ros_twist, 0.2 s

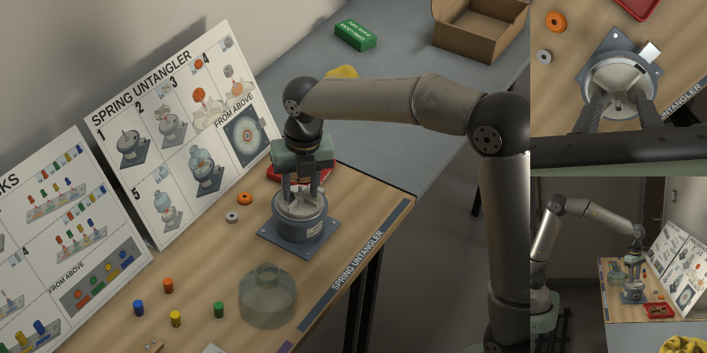R 515 -73 105, 1 0 -100, -71 -71 0, 42. Camera -45 836 1125, 42 -60 -68, -82 -58 0

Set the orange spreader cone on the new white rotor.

twist: {linear: {x: 0.042, y: -0.002, z: 0.124}, angular: {x: 0.00, y: 0.00, z: -0.04}}
gripper: {position: 0.048}
